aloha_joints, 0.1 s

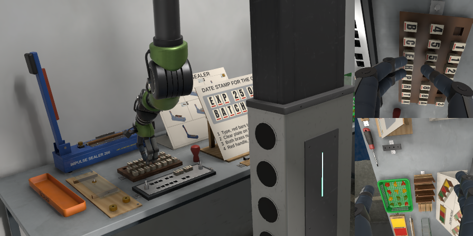R joints 42 64 22 -28 -115 -47, 530 -683 361, 0 0 -100, 100 0 0, 126, tips 0 -75 146, 12 74 147, -12 74 147. L joints -20 1 73 -20 -38 -149, 497 93 52, -1 0 -100, 100 -1 -1, 22, tips 0 20 146, 12 -19 147, -12 -19 147. Torso joints 841. Base. Camera -760 778 605, 80 -53 -28, -57 -82 -9
[-0.347, 0.026, 1.269, -0.350, -0.659, -2.593, 0.17, 0.000, 0.020, 0.146, 0.012, -0.019, 0.147, -0.012, -0.019, 0.147, 0.727, 1.116, 0.383, -0.491, -2.008, -0.821, 1.00, 0.000, -0.075, 0.146, 0.012, 0.074, 0.147, -0.012, 0.074, 0.147, 0.841, 0.000, 0.000, 0.000]

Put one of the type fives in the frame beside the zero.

[-0.292, 0.105, 1.147, -0.327, -0.598, -2.646, 0.17, 0.000, 0.019, 0.146, 0.012, -0.019, 0.147, -0.012, -0.019, 0.147, 0.728, 1.113, 0.388, -0.492, -2.011, -0.823, 1.00, 0.000, -0.075, 0.146, 0.012, 0.074, 0.147, -0.012, 0.074, 0.147, 0.841, 0.000, 0.000, 0.000]
